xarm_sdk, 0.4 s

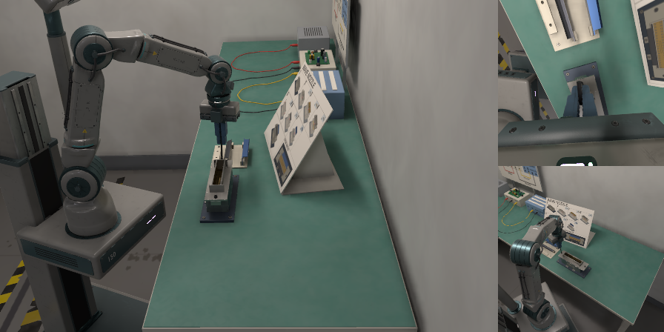R 353 299 141, -1 0 -100, 98 20 -1, 5. Base. Camera 1124 -1031 909, -40 78 -49, 90 43 -5
arm.set_servo_cartesian([353.3, 299.3, 140.9, -179.4, -0.1, 101.8])
arm.set_gripper_position(35)
base.move(0.0, 0.0, 0.0)

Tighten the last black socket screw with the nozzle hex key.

arm.set_servo_cartesian([364.2, 296.2, 140.7, -179.7, 0.0, 49.1])
arm.set_gripper_position(0)
